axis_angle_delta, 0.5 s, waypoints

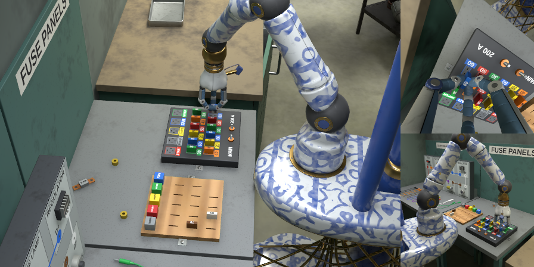R 399 -205 72, -1 1 -100, -12 99 2, 2, tips 0 -12 145, 4 6 144, -5 6 144. Base. Camera 181 1155 1212, 14 -72 -68, -98 -20 1

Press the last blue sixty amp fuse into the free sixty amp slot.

position: 0.0 0.1 -0.7; rotation: -0.77 -0.62 -0.16 0.3; gripper: 4.4; thumb: 0.0 3.3 -2.6; index: -3.4 -2.4 -4.0; middle: 3.5 -2.3 -4.0
base: 0.0 0.0 0.0
